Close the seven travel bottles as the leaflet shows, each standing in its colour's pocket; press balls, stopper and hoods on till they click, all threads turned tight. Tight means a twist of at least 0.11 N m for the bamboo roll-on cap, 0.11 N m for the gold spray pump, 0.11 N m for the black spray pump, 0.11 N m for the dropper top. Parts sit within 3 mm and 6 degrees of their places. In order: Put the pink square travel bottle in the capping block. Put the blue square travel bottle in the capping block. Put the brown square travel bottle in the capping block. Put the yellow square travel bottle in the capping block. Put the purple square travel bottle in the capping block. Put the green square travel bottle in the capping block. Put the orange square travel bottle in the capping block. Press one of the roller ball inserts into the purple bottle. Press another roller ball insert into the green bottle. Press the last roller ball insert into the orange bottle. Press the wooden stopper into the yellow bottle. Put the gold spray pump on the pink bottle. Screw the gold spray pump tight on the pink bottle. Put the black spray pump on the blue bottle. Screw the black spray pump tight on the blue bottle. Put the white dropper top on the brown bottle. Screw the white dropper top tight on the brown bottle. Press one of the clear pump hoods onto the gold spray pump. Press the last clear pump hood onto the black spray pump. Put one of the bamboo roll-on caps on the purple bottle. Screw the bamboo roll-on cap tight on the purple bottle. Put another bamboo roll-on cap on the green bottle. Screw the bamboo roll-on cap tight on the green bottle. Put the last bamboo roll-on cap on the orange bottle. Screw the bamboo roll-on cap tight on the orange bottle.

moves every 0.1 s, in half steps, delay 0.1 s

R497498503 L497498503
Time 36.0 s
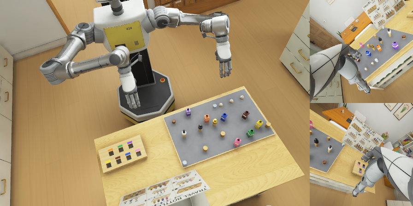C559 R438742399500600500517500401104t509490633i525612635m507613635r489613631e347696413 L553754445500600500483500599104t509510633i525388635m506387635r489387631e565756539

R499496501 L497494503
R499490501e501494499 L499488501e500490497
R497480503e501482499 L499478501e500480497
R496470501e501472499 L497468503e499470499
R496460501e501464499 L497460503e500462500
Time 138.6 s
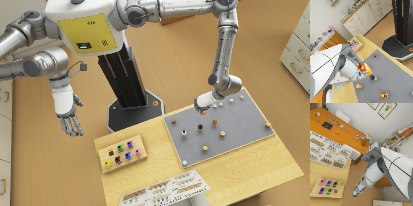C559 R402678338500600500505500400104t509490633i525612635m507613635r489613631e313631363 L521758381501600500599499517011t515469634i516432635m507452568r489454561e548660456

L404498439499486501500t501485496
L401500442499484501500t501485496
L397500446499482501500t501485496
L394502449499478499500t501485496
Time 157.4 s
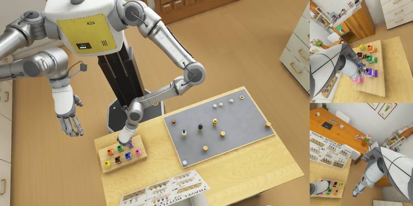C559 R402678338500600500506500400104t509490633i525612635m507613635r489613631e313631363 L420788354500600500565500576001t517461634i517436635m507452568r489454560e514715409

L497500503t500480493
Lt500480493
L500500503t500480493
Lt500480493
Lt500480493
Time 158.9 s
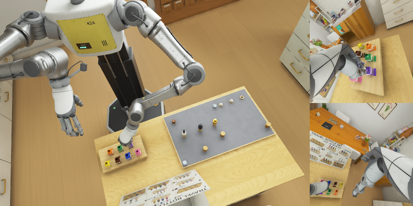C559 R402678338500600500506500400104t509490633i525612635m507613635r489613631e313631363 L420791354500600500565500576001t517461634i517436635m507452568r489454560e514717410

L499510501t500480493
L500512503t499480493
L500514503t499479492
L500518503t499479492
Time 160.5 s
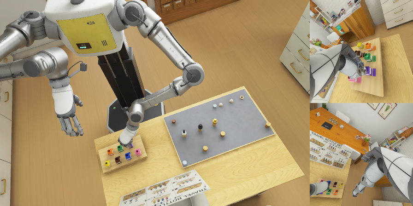C559 R402678338500600500506500400104t509490633i525612635m507613635r489613631e313631362 L420792354500600500565500576003t516462635i517435635m507452568r489454560e513718410

L499490501t500500499i500499500
L499486501t500501500
L500476503t499505500i499496500m500500501r500500501
L504464504t499508500i500493500m500500502r500502505
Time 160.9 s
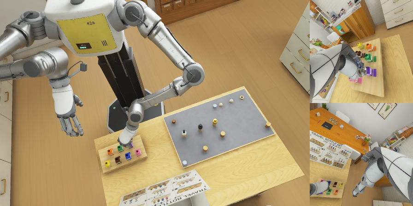C559 R402678338500600500506500400104t509490633i525612635m507613635r489613631e313631363 L420791354500600500565500576005t516464634i517434636m507452568r489454560e513717410

L519460512500496500500i500494500m500501508r500501506
L543466523500492500500i500498500m500501505r500501506
L571480535501488499500m500502505r500501505
L591492541500486500500m500501504r500501504e560468561
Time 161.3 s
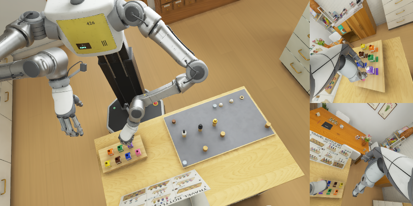C559 R402678338500600500506500400104t509490633i525612635m507613635r489613631e313631363 L424784356500600500563500578015t515471634i517427636m507453574r489455566e518713412

L598502545500484500500r500501503
L602508547500484500500m499500502
L602510547501482499500m499499502
L602510547501482499500
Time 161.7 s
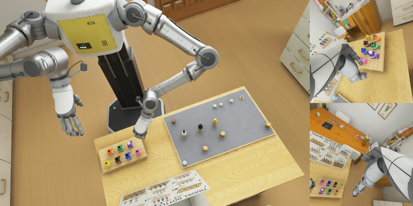C559 R402678338500600500506500400104t509490633i525612635m507613635r489613631e313631363 L444783364500600500554501584015t515472634i517427636m507454578r489457571e531707428

L600510545500482500500m500499502
L599510547500484500500
L599510547500484500500e530456573
L600510545500482500500e526454572
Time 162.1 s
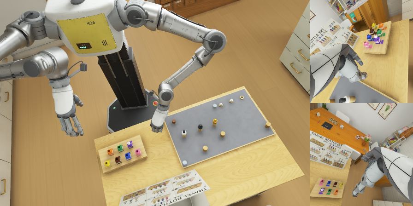C559 R402678338500600500506500400104t509490633i525612635m507613635r489613631e313631363 L465785373499600500543500590015t515472634i517427636m507453580r489457571e540700446

L600510545500482500500e521456569
L600510545500482500500
L600512545499484499500
L600510548500484497500
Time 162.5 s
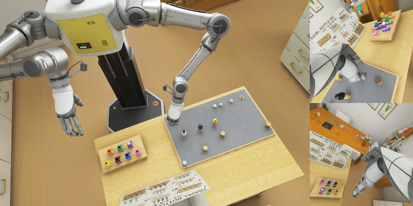C559 R402678338500600500506500400104t509490633i525612635m507613635r489613631e313631363 L486788382499600500532500595015t515472634i517427636m507453580r489457571e545690461

L600510548501482499500
L600510545500482500500
L600510545499482499500
L602510547499482499500
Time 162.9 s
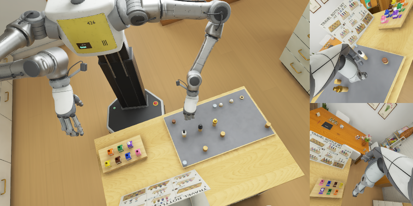C559 R402678338500600500506500400104t509490633i525612635m507613635r489613631e313631363 L508790392499600500520500598015t515472634i517427636m507453580r489457571e546684475

L600510548500482500500
L599510547500482500500
L600510545499482499500
L600510545500482497500
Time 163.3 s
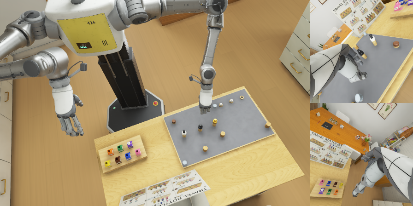C559 R402678338500600500506500400104t509490633i525612635m507613635r489613631e313631363 L529792401499600500508500600015t515472634i517427636m507453580r489457571e543683489

L602510547500482497500
L600508545499484499500
L598510545499484499500
L598514545501482499500
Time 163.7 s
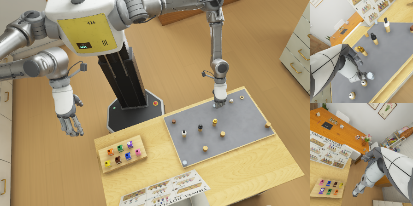C559 R402678338500600500506500400104t509490633i525612635m507613635r489613631e313631363 L550794410499600500496500600015t515472634i517427636m507453580r489457571e540685498

L592520542501482499500
L580526538500486497500
L556532527499490499500
L532538517
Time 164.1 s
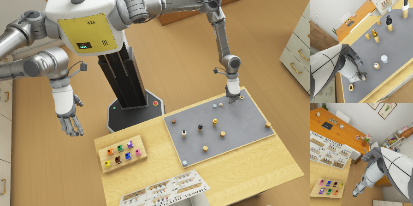C559 R402678338500600500506500400104t509490633i525612635m507613635r489613631e313631363 L570799418499600500484500599015t515472634i517427636m507453580r489457571e538690500

L513534507
L503524503500498497500
L497512503
L496504501
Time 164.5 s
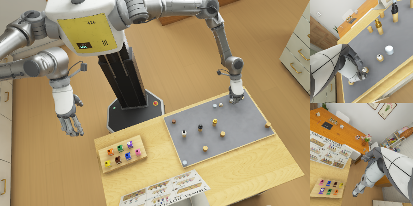C559 R402678338500600500506500400104t509490633i525612635m507613635r489613631e313631363 L574806420499600500482500598015t515472634i517427636m507453580r489457571e536697498

hold
L499498501
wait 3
Lt501496500i500504500
L498498504t501494500i500505500
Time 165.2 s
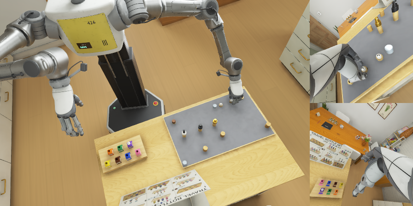C559 R402678338500600500506500400104t509490633i525612635m507613635r489613631e313631363 L574807420500600500481500598015t515472634i517427636m507453580r489457571e536698498

Li500506500
Lt501495500i500506500
L499498501t501496500i501506500
Lt501496500i501506500
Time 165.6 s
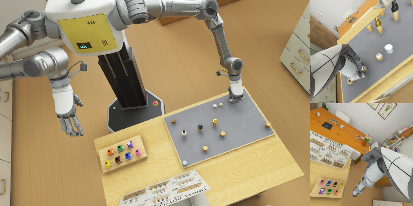C559 R402678338500600500506500400104t509490633i525612635m507613635r489613631e313631363 L574807421500600500481500598006t516465634i517434636m507453580r489457571e536698498

Lt500497499i500505499
Lt501490497i502511496m500500498r500500498
Lt502482494i503518493m500500496r500500497
Lt502480493i504520492r500500497
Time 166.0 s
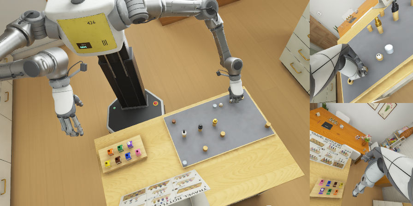C559 R402678338500600500505500400104t509490633i525612635m507613635r489613631e313631363 L574807421500600500481500598003t516464634i517437636m507453580r489457571e536698498

L497492503t502479493i503521492m500500497r500500497
L496484501t502480493m500500497r500500497
L492468500t502480493m500500497r500500497
L485456495500502500500t502480493m500500497r500499497
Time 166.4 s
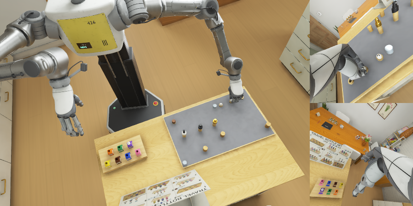C559 R402678338500600500506500400104t509490633i525612635m507613635r489613631e313631363 L574806421500600500481500598001t516462634i517437636m507453575r489457566e536697499

L462452486500506500500t502480493m500500497r500499497
L437460474500512500500t502480493m500500497r500499497
L412470465500516500500t502480493m500500497
L399478457500518500500t502480493m500500497r500499498
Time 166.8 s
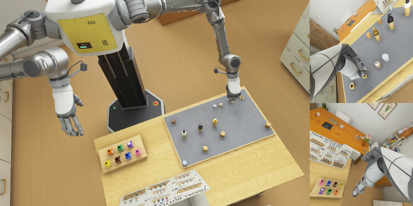C559 R402678338500600500506500400104t509490633i525612635m507613635r489613631e313631363 L567798418500600500485500599001t516463634i517437636m507452571r489455562e538689500

L391484457501518501500t502480493m500499498
L388486454500518503500t502480493m500499498r500498499
L388486454499520501500t502480493
L390486456499520501500t502480493e517492448
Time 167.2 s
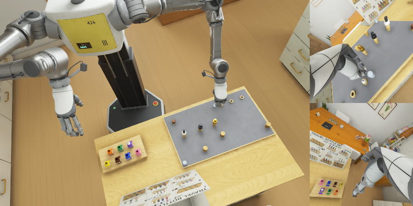C559 R402678338500600500505500400104t509490633i525612635m507613635r489613631e313631363 L546794408500600500498500600002t516463634i517437636m507451568r489454560e541685496

L391486454500520500500t502480493e519492438
L391486454501518501500t502480493e518496431
L390488456500518503500t502480493e515500428
L390486456499520501500t502480493e512504425
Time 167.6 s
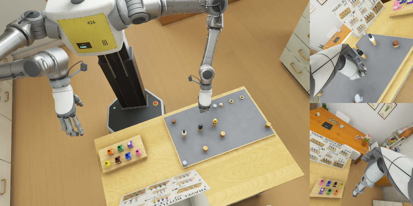C559 R402678338500600500505500400104t509490633i525612635m507613635r489613631e313631362 L523792399500600500512500599002t516463634i517437636m507451568r489453560e544684486

L391486454500520500500t502480493
L390486456501518501500t502480493
L390486456501518501500t502480493
L388486454499520501500t502480493
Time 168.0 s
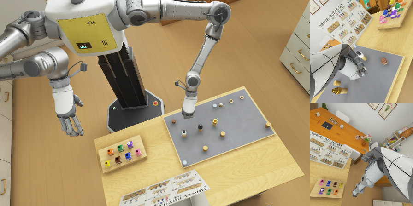C559 R402678338500600500505500400104t509490633i525612635m507613635r489613631e313631362 L501790389500600500525500597002t516463634i517437636m507451568r489453560e546686470

L388486454499520501500t502480493
L390486456500520500500t502480493
L390486456500518500500t502480493
L390486456500518500500t502480493e472540409
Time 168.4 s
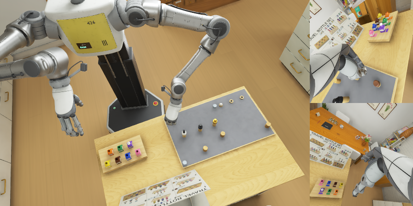C559 R402678338500600500505500400104t509490633i525612635m507613635r489613631e313631362 L478788380500600500538500593002t516463634i517437636m507451568r489453560e543694455

L388486454500518500500t502480493
L390486453500520500500t502480493
L390488456500520500500t502480493
L390486456500518500500t502480493
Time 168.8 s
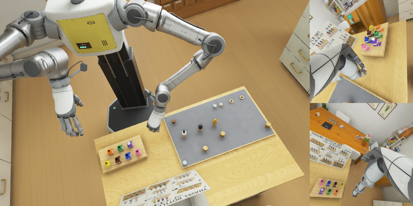C559 R402678338500600500505500400104t509490633i525612635m507613635r489613631e313631362 L455786370500600500550500587002t516463634i517437636m507451568r489453560e536702436

L390486456500518500500t502480493e442526401
L390486456499518501500t502480493e437520400
L390488456499518501500t502480493e431516406
L392490456501518501500t502480493e425514411
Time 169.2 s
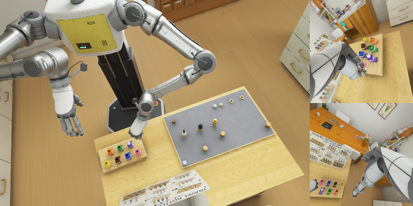C559 R402678338500600500505500400104t509490633i525612635m507613635r489613631e313631362 L433784360500600500561500579002t516463634i517437636m507451568r489453560e525709417

L401494459500518500500t502480493e426512421
L413502466500516500500t502480493e433512434
L433512475499512501500t502480493e443512454
L454518483499508501500t502480493
